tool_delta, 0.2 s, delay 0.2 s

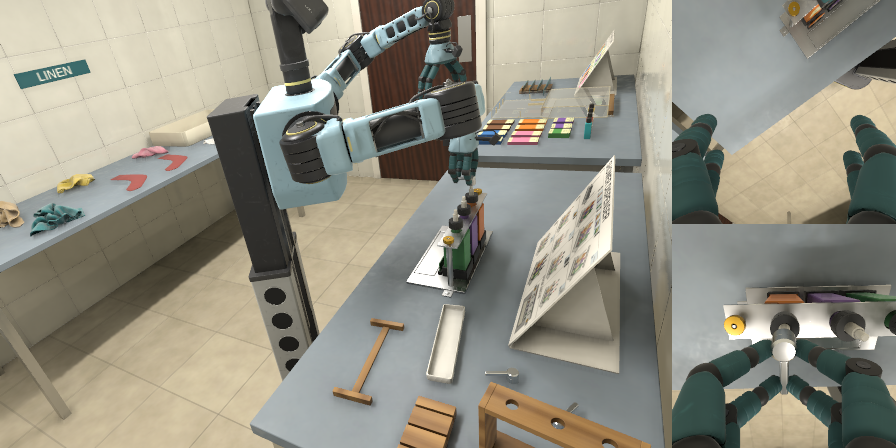R 270 478 1079, -3 100 0, -51 -1 -86, 14, tips 19 -15 129, 19 15 129, -19 9 128, -19 -9 128. L 271 284 1294, 0 100 0, -93 0 -37, 112, tips 19 66 131, 19 -67 131, -19 -66 131, -19 66 131. Base. Camera 686, -8 46 89, 99 17 0

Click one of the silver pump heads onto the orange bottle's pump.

R502499515499499500486t500528484i500459471m500463469r500537470 L501497501500500500499t500500500i500500500m500500500r500499500 B500500500
